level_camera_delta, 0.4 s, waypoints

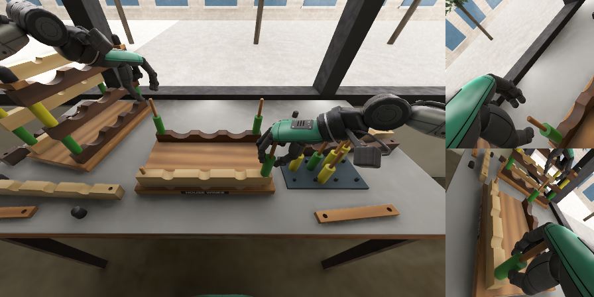R 122 306 264, -18 98 7, -88 -20 43, 18, tips 16 29 124, 24 63 126, 6 62 125, -10 43 56, -22 42 51. L -222 209 442, 10 98 17, -42 19 -88, 40, tips 15 -19 124, 23 -74 125, 6 -75 126, -10 -41 66, -22 -39 59. Base. Head 0 30. Camera 1187, 0 71 71, 100 0 0

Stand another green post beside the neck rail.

R500524499499500500485t501514496i498492497m500492497r500499500l501499501 L500500501500500500499t500500500i500500500m500500500r500500500l500500500 B500500500 E500500
